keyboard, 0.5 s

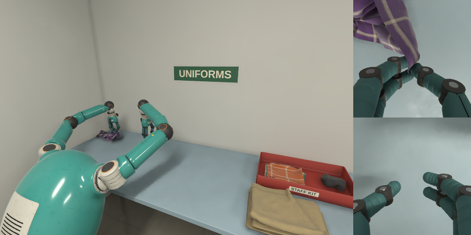R -200 541 1235, 8 98 15, -44 17 -88, 30, tips 0 -25 146, 12 23 147, -12 23 147. L -528 609 1507, 5 99 15, 96 0 -30, 0, tips 0 5 146, 12 -5 147, -12 -4 148. Base. Camera 735, -1 32 95, 100 3 0

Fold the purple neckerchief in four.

L> d8 r28 s8 i4 e6
